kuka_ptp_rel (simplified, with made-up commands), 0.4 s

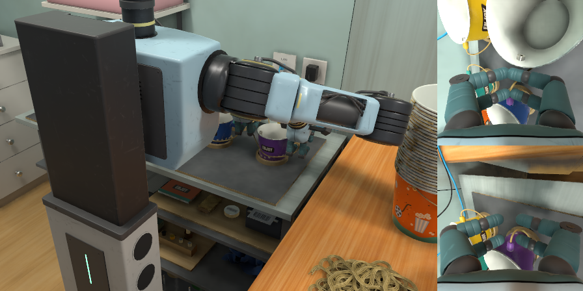R joints 66 56 -92 115 -143 64 69, 514 -207 74, 53 -1 -85, -85 -7 -53, 15, tips 19 -16 109, 19 15 109, -19 16 109, -19 -16 109. L joints 86 9 -110 95 -131 71 -73, 511 -32 95, 55 -1 -83, -83 -14 -55, 0, tips 19 3 110, 19 -8 112, -19 -7 110, -19 7 110. Torso joints 646. Base. Camera -574 -552 707, 75 44 -50, 51 -86 1

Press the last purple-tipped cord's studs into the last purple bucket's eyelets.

R: PTP_REL {A1 -0.55, A2 0.15, A3 0.86, A4 -0.30, A5 1.59, A6 -1.48, A7 1.19}
R: GRIP(18.0)
R: SET_ring({ring_x 0.0, ring_y 0.9, ring_z -0.2})
L: PTP_REL {A1 -3.09, A2 2.72, A3 5.26, A4 1.80, A5 -2.08, A6 3.61, A7 20.36}
L: SET_ring({ring_x 0.0, ring_y -0.2, ring_z -0.9})
